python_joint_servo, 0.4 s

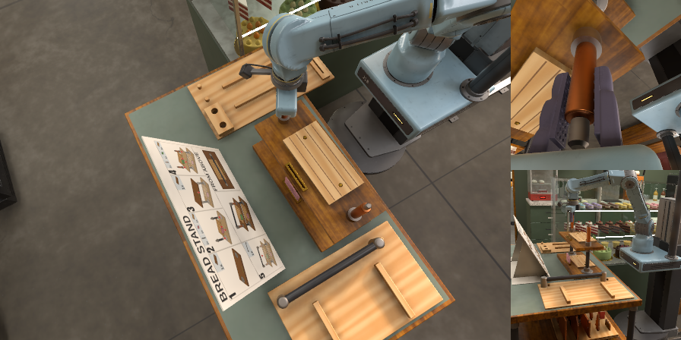R joints -40 37 -61 89 -121 -88 32, 578 22 248, 0 0 -100, -53 -85 0, 20. Torso joints 523. Base. Camera 798 332 853, -11 -30 -95, -87 48 -5
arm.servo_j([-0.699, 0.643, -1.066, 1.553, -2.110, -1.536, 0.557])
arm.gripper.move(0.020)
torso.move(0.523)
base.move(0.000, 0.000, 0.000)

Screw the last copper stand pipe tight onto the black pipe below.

arm.servo_j([-0.778, 0.707, -1.212, 1.572, -1.990, -1.600, 1.319])
arm.gripper.move(0.000)
